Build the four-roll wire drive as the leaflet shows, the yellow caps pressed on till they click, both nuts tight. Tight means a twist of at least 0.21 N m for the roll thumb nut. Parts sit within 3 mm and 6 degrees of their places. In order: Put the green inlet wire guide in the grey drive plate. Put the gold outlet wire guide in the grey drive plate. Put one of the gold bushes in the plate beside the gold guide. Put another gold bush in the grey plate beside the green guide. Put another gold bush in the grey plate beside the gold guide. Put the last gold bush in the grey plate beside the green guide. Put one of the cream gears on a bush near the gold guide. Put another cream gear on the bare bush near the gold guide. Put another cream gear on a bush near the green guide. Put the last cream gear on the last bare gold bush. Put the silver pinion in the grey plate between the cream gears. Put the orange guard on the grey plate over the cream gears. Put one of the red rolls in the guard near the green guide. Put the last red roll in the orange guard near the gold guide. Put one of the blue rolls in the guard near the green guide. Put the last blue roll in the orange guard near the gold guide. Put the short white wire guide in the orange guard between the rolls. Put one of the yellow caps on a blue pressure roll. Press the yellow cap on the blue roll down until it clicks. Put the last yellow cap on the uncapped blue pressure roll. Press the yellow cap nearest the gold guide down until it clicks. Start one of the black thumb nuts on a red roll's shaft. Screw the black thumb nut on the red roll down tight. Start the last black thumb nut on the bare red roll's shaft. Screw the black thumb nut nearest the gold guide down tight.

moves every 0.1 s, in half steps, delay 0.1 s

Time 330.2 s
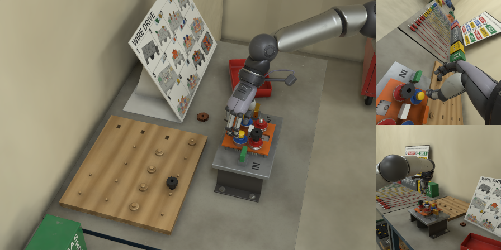C545 R532723473500600500440500420040t512513604i520566605m506566606r492534555e614673516

R388524460
R390534459
R394544461
R399556464502502501500
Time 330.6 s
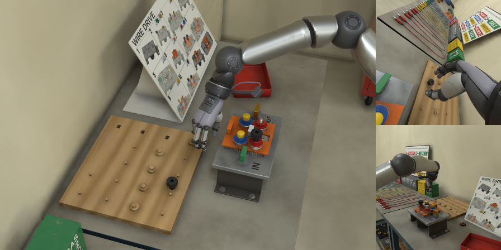C545 R512727466500600500440500420040t512513604i520566605m506566606r492534555e595673504

R406566468
R419576472
R438582480
R459578487
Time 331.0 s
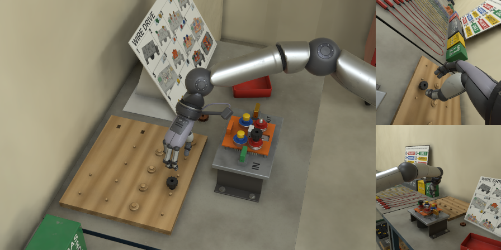C545 R494740460501600500439501420040t512513604i520566605m506566606r492534555e579683491

R480566494
R495544497
R501522498
hold
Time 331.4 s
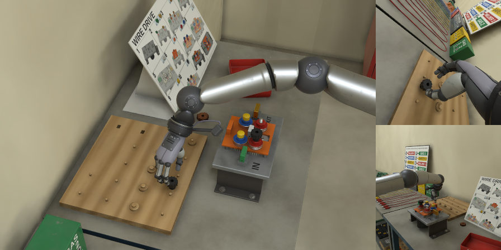C545 R490751459500600500439500421040t512513604i520566605m506566606r492534555e574692485

hold
hold
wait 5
R500514500t501502500i500497500m500497499
R500528500t501505500i500498500
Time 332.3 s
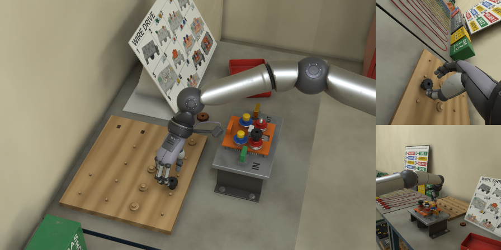C545 R490752459500600500439500421040t512513604i520566605m506566606r492534555e574692485

R500534500t500502500i500497500m500498500
R500528500t500506500i500498500m500498500
R501518498t500499500i500499500m499500500
Rt500499500
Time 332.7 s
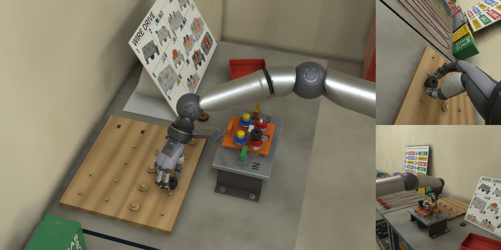C545 R489757459500600500439500421034t513516604i520563605m506563605r492534555e573696485

Rm500501500
Rt500504500i500496500m500496500
Ri500495500
Rm500495500
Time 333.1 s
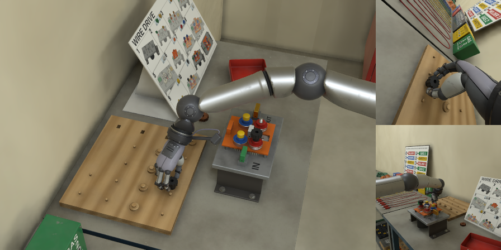C545 R489758459500600500439500421031t513517604i520561605m505562605r492534555e573696485

Rt500504500i500496500m500495500
Ri500498500m500499500
Rt501510498i500495499m500497499r500501498
R503498499t501516496i499493498m500494498r500500497
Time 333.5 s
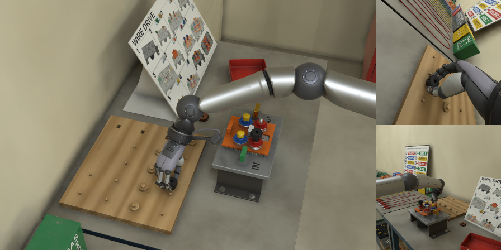C545 R489758459500600500439500421025t513520605i520558605m505558605r492534555e573696485

Rt501516495m500494497
Rt502516495i499490497m500492497r500500498
Rr500500498
Rm500492498r500500498
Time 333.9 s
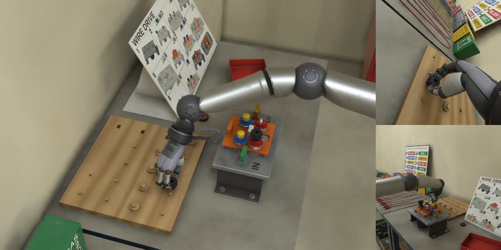C545 R490758459500600500439500421021t512523604i520557605m505557604r492534552e573696485

Rr500500498
hold
Rr500500498
R501494498
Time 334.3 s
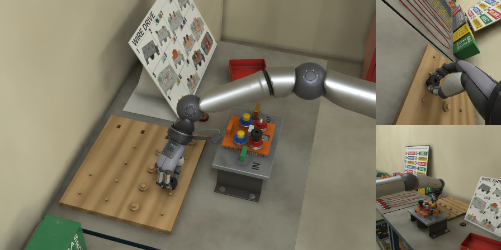C545 R490758459500600500439500421021t513523604i521557605m505556605r492534550e573696485

R501476498
R503452499r500501499
R511424501500494500500
R522402510500486500500e518456521
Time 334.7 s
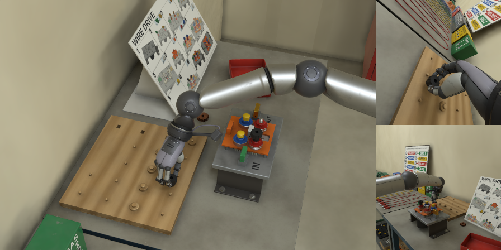C545 R490753460500600500439500421021t513523604i521557605m505556605r492534548e573694485

R540396519500474500500e528456533
R558398531500462500500i498490498r500501499
R574410540500452500500
R585418544500444500500
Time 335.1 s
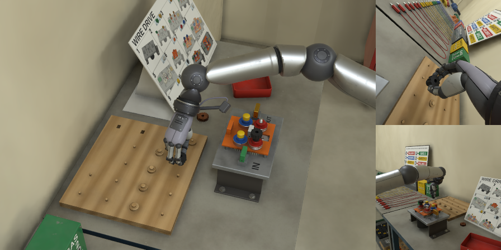C545 R497736464500600501454500411021t513523604i521557605m505556605r492535548e578686490

R592432548500438500500
R598442550500434500500
R602456555499430497500
R607468558499428497500
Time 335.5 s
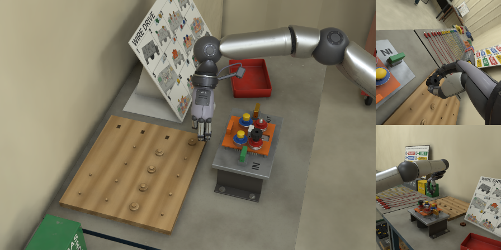C545 R513724473499600501490500401021t513523604i520557606m505556605r492536547e586681499

R609480559499426497500
R609488559501426498500
R609494559501426498500
R604498556501430498500
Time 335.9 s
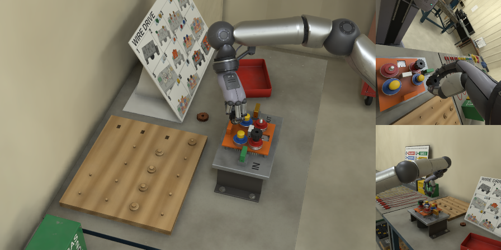C545 R532721484499600500534501406021t513523604i520557606m505556605r492536547e594680507

R590502548499438497500
R572510539499450497500e537514529
R547522523501468498500e523518521
R524532511501484498500
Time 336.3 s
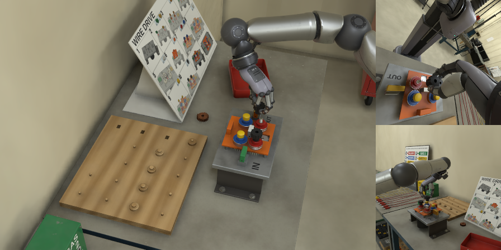C545 R546721491499600500562500422021t513523604i520557606m505556605r492536547e602680513

R510526503
hold
hold
hold
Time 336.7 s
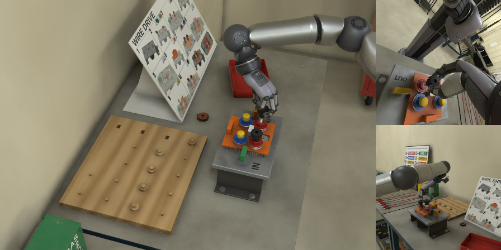C545 R549726493500600500568500426021t513523604i520557606m505556605r492536547e604683515

Rt503516496i498490497
hold
hold
R499500497501500498500
R497504496500500496500
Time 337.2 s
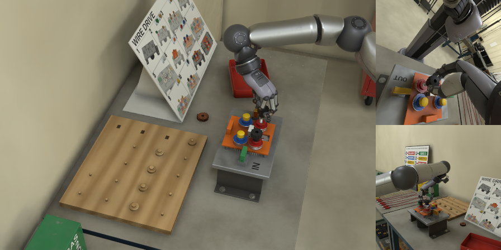C545 R549726493500600500568500426021t513522604i520557605m505556605r492536547e604683515

R497508496501500494500
R497510496501500494500
R499508497
R502506496
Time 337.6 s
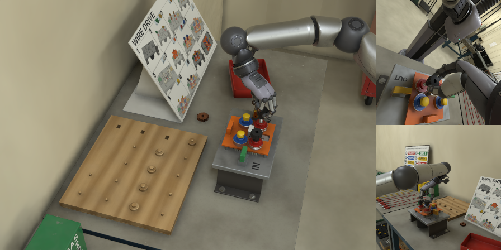C545 R549727493503600500568498426021t513522605i520556605m505556605r492536547e602683514

R502506496
hold
R501502498
hold
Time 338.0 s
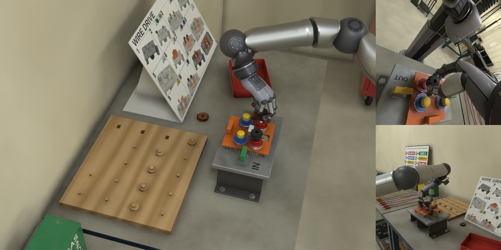C545 R549729493504600500568498426021t513522605i520556605m505556605r492536547e601684514

R501500498
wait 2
R501502498
R501504498
R501506498t501517495m500494498
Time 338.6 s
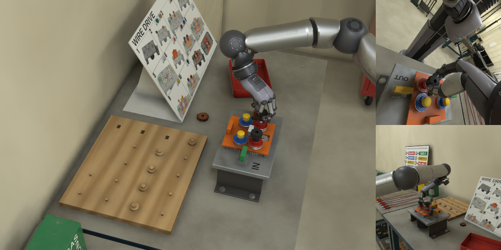C545 R548729493504600500568498426021t513522605i520556605m505556605r492536547e601684514

R501504498499502502500
R504502497500512504500
R504498497500520509500
R503500499499518506500
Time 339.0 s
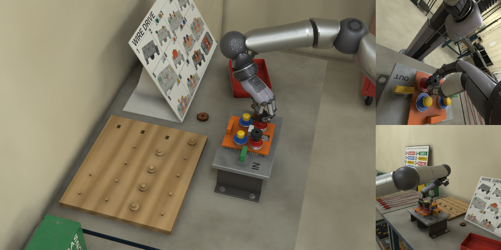C545 R549730493503600500566498425021t513522604i520557605m505556605r492536547e602684514

hold
R501498498500504500500
hold
hold
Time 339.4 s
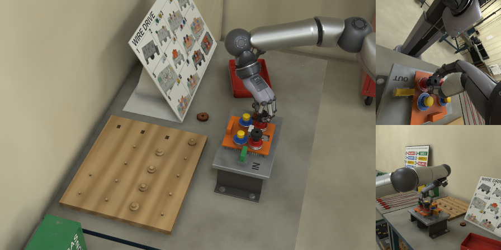C545 R549730493500600500560500420021t512523604i520556605m505556605r492536547e605684516

R502500496500524500500
R502500496500550500500t504518494
R501500498502582501500
R501498498502604501500
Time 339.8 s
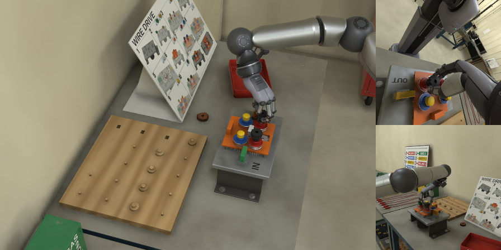C545 R549730493500600500549500413021t512522604i520556605m505556605r492536547e607685517

R501500498500618500500
R501500498499622502500
R502500496497622501500
R502500496499624502500
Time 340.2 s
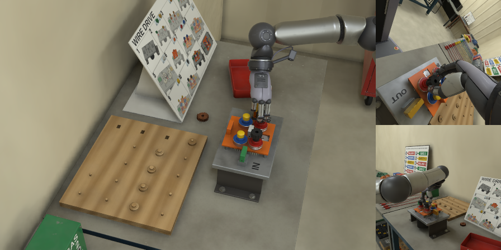C545 R549730493500600501493501400021t512523604i520556605m505556605r492536547e623689524

R502500496497624501500
R500500496500624500500
R500500496500624500500
R500500496500624500500
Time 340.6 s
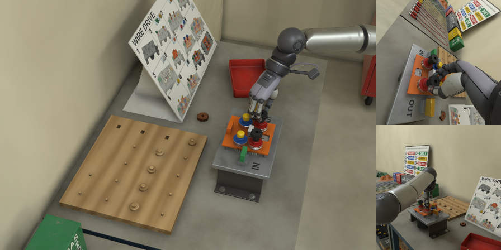C545 R549730493500600500426500432021t512523604i520556605m505556605r492536547e636700526

R499500497499624502500
R499500497500624500500
R499500497500624500500
R497500496503624499500e427424488
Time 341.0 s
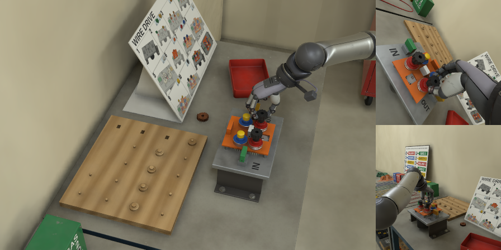C545 R549730493500600500400500502021t511523604i520556605m505556605r492536547e637700526

R499500497503626499500t506518494m500492497
R497500496503626499500
R498500499503626499500
R497500496501624498500e402424445
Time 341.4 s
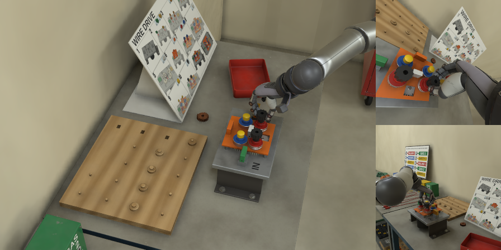C545 R549730493500600499436501577021t512523604i520556605m505556605r492536547e624686523

R497500496501624498500e411414429
R497500496502624496500e421404414
R498500499502626496500e431402401
R498500499504622497500t504513496i499492498m499494498e441416398
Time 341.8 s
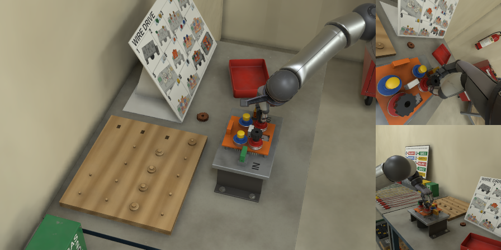C545 R549731493499600499506501600021t512523604i520556605m505556605r492536547e608671512

R498498499503606499500t501504499i500497499m500498499e453438411
R498498499503584499500t499499500i500501500m500501500e465460431
R498498499500552500500t499498500i500502500m501503500
Rt500497500i500504500m500504500
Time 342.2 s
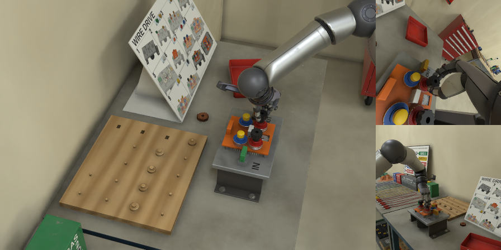C545 R549731493500600500566500575023t512521604i520557605m505557605r492536547e599659497

Rt501496500i500505500m500504500
Rt501495500m500505500r500499504
Rm500503500r500498505
R501498498500496500500i500501500r500498506
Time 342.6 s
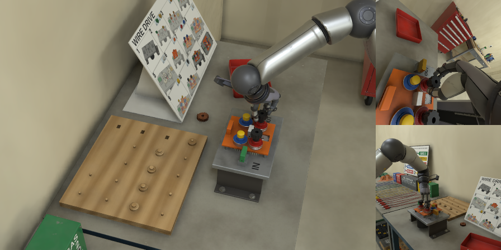C545 R549731493500600500574500567032t512518604i520562605m505562605r492535548e598659495

R501498498500478500500r500499505e509482484
R501498498500452500500
R502496496500416500500
R502498496500390500500e555484532
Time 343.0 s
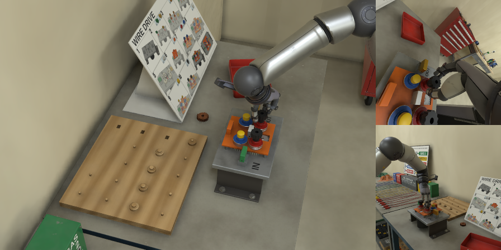C545 R549731493500600500565500576035t512515604i520563605m505563605r492533554e599656493

R503498499500374500500e572496552
R501498498502368501500
R501498498502366501500e594522574
R500498496502368501500e600546584
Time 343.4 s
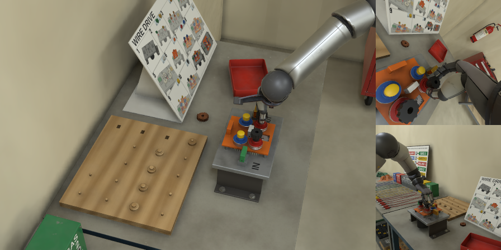C545 R549731493500600499509501600035t512515604i520563605m505563605r492534555e611655500

R500498496500378500500e596590600
R500500496500388500500e588622598
R499500497500394500500e577664594
R499500497502392501500e563690573
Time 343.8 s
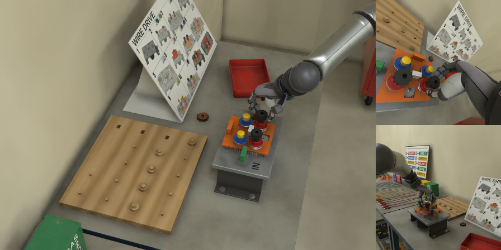C545 R549730493500600500429500571035t512515604i520563605m505563605r492534555e628667516

R499500497502390501500
R501500498500382500500
R500500500500374500500
R500500500500368500500
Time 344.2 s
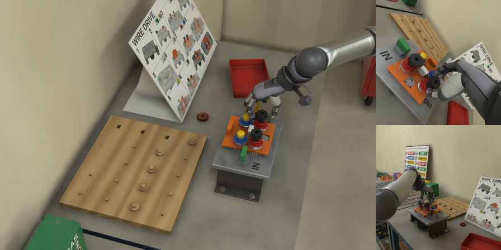C545 R549730493500600500402500519035t512515604i520563605m505563605r492534555e637698526

R500498500501368503500e487466500
R498498499501368503500e463434496
R499498497501366503500
R498498495499364502500
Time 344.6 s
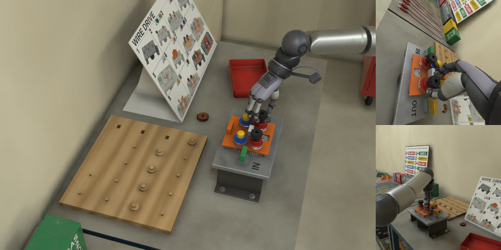C545 R549731493501600500424501436035t512515604i520563605m505563605r492534555e636697526

R497496496499364502500
R497496496497366501500
R498498495500366500500t500504500i500497500m500497500
R498498495500366500500i499498500m500499500
